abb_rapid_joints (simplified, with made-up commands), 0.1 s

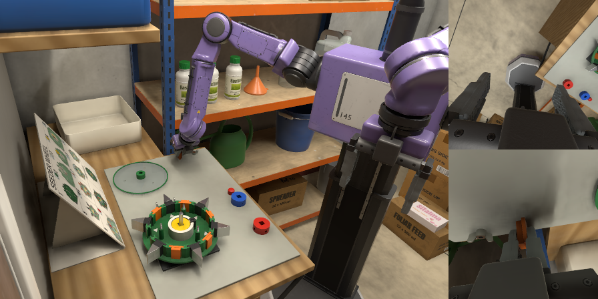R joints 142 61 -32 109 49 53 148, 219 -628 37, -24 -53 -82, 91 -41 0, 13. L joints 156 -2 18 83 20 -87 44, 525 124 422, 0 0 -100, 0 -100 0, 94. Torso joints 829. Base. Camera 1067 184 770, -70 -49 -52, -61 79 7
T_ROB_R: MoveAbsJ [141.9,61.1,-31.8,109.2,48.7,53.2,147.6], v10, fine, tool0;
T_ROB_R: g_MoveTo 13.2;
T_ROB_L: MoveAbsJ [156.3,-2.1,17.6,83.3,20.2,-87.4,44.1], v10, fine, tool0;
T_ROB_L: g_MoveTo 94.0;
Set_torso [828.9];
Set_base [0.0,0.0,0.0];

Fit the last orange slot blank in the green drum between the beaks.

T_ROB_R: MoveAbsJ [142.0,60.9,-31.8,109.3,49.0,53.3,147.4], v10, fine, tool0;
T_ROB_R: g_MoveTo 0.0;
Set_base [0.2,0.1,0.0];
